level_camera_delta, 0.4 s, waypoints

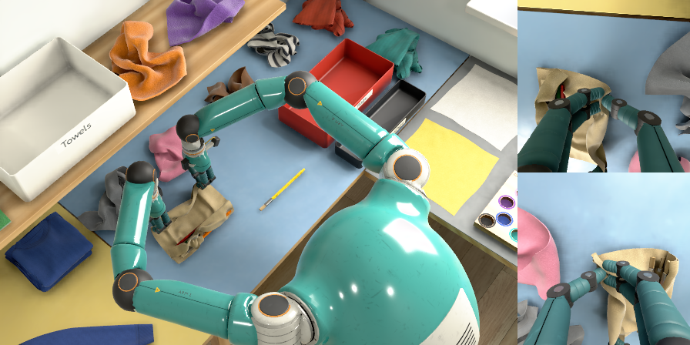R -224 1565 1064, 0 100 -1, 73 -1 -69, 0, tips 0 -5 143, 12 6 145, -12 6 145. L -338 1564 925, -1 100 1, -76 -1 65, 0, tips 0 6 143, 12 -7 145, -12 -8 145. Base. Camera 1614, -3 82 57, 100 4 0

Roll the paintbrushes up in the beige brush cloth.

R499503502499499501500t500510495i500491496m500493497 L499502500500500500501t500493497i500506498m500507497
